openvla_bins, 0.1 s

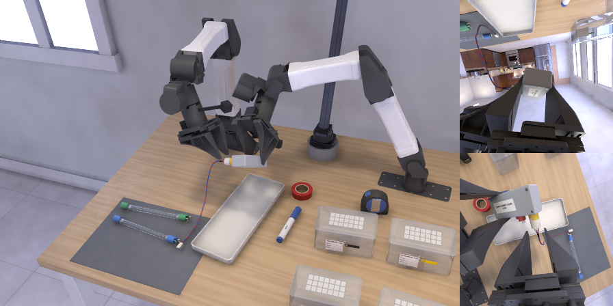R -20 0 1229, 36 92 17, -58 36 -73, 30. L 71 21 1253, -32 84 -44, 78 -3 -63, 44. Camera 947, -8 -80 -60

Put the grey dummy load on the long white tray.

113 122 132 128 135 134 116 128 128 128 128 128 128 114
